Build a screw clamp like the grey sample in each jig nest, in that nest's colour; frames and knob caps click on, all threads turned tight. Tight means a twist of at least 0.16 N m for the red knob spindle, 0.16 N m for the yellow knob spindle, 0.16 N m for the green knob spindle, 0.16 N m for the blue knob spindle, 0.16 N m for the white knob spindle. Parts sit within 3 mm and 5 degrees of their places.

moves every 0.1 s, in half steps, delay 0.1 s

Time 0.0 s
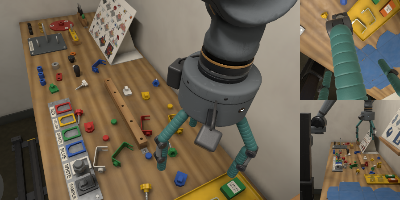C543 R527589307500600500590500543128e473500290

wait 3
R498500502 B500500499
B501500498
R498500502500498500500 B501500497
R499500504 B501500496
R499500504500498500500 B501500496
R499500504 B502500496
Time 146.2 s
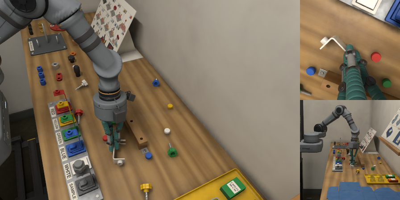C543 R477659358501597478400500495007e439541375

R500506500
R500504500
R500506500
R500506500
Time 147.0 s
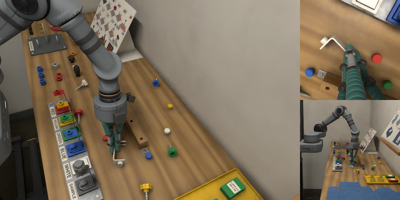C543 R477661358501597478400500495007e439542375

R500500500
hold
R500500500500500500514
hold
hold
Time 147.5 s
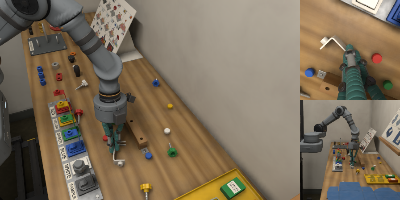C543 R477661358501597478400500495011e439542375

hold
R500496500
R499482504
R499468504506500501529
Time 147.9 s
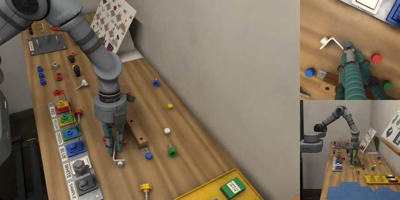C543 R477660358501597478400500495022e439542375

R499464496523500502500
R499468484537500502500
R501474471545500503500
R503480465549500504500
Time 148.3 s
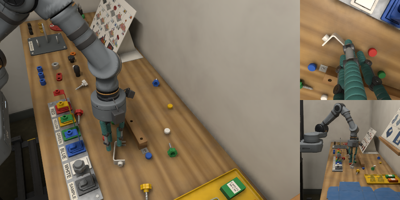C543 R476653357500600496400500495037e438534364

R504484461551500504500
R503486457551500502500
R503490455545500501500
R502498459536502500500
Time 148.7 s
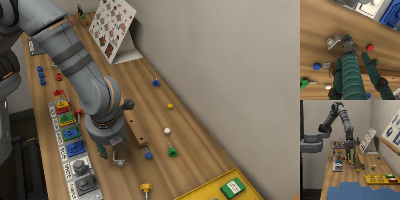C543 R477650349498596527400499495051e443535349

R500510478
R501516496
R499512504
hold
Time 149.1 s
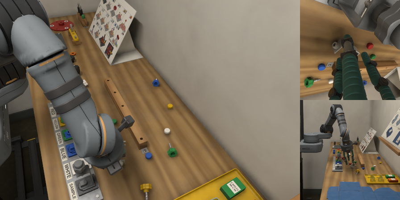C543 R477651344498591542400500495051e447539337

R500500500500500500500
hold
R500502502
R499510504
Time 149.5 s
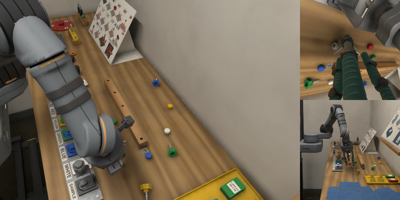C543 R477651344498591542400500495051e447540337

R499518508500500500469
R500528514
R501534518
R499534516e503526506
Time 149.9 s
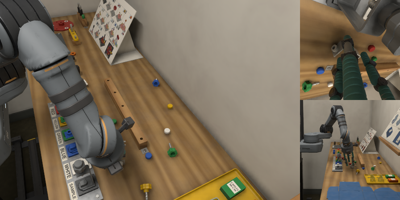C543 R477655346498591542400500495044e449542337

R498528512e505520503
R499516506e502510502
R502508502500500500481
hold
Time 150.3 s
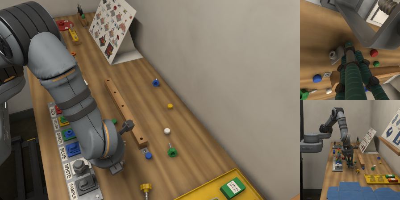C543 R477661349498591542400500495019e450546337

hold
hold
hold
hold
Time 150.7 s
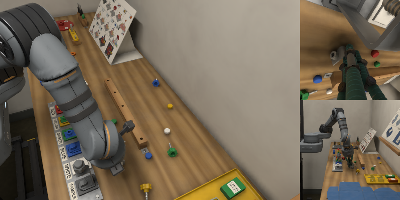C543 R477661349498591542400500495008e450546337

hold
hold
R498496500
R498476500
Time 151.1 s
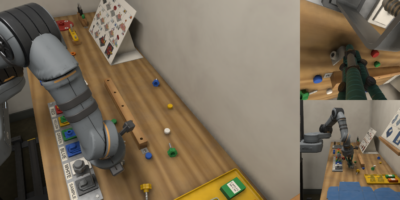C543 R477661349498591542400500495007e450546337

R500458500497502505500
R498454500483510521500
R496460501468520540500
R496470501457526547500
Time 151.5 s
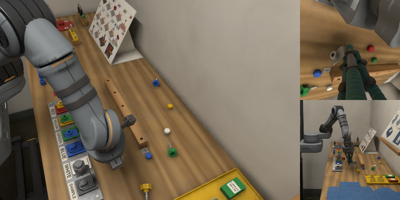C543 R476654349493592538400493499007e449541341

R496478499451528548500
R496482499446530545500
R498484498442528540500
R496486501439526536500
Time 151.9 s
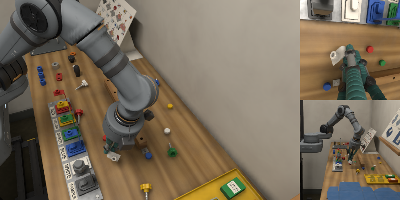C543 R475649349465593509411464527007e458541354

R496488501436526533500
R496490501436524529500
R496492501433520525500
R496496503431516521500
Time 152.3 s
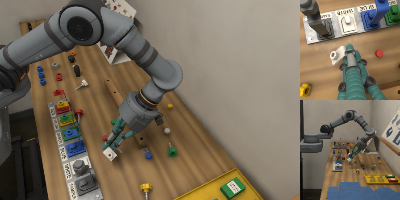C543 R475646349442578477428464560007e470552366

R497500505430514517500
R497504505435510514500
R496510503447506511500
R498518502472502504500
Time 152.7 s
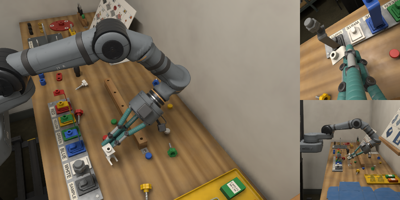C543 R474645350429551450439492579007e481571377

R498522502
R498514502500500500500
hold
hold
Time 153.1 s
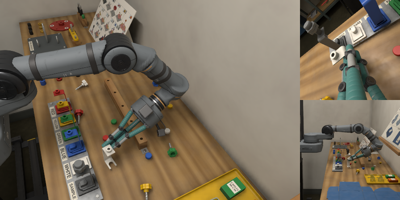C543 R474649350428542445440500580007e483580379

hold
hold
R500504500
R500510500
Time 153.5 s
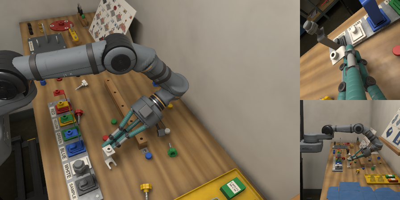C543 R474649350428542445440500580007e483580379

R500512500
R500508500
R500506500
R500506500
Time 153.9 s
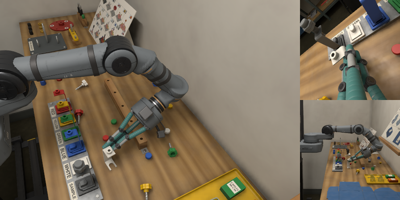C543 R474651350428542445440500580007e483582379

R500506500
R500506500
R500500500
hold
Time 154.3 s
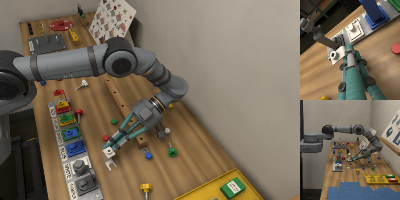C543 R474652350428542445440501580007e483583379

hold
hold
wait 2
R500500498500500500514
hold
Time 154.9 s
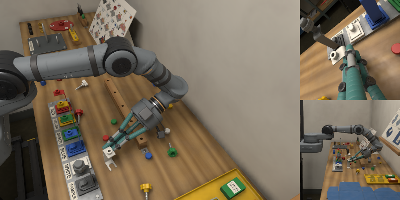C543 R474651350428542445439500580008e483582379

hold
hold
hold
hold
